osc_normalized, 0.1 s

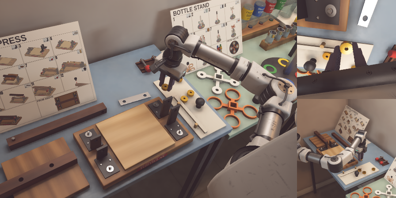R 740 -136 875, 1 0 -100, 92 39 0, 27. Base. Camera 145 398 1666, 53 -41 -74, -50 -86 12

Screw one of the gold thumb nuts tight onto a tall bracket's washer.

[-0.074, 0.114, 0.030, 0.000, 0.007, 0.173, 0.69, 0.000, 0.000, 0.000]
